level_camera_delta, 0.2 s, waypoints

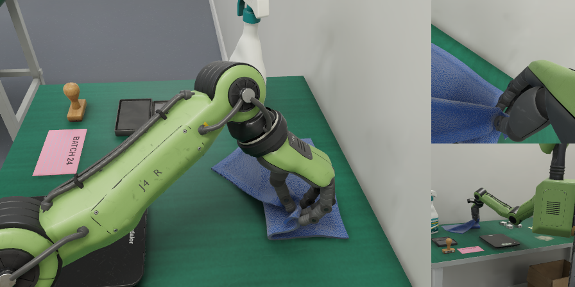R 128 435 349, 1 99 -11, 100 -1 -5, 3, tips 15 41 122, 21 59 125, 4 61 124, -12 56 122. Camera 1294, 1 67 74, 100 -2 0

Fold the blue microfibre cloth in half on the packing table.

R526513501502499500497t501507498i499492497m500498499r500501500
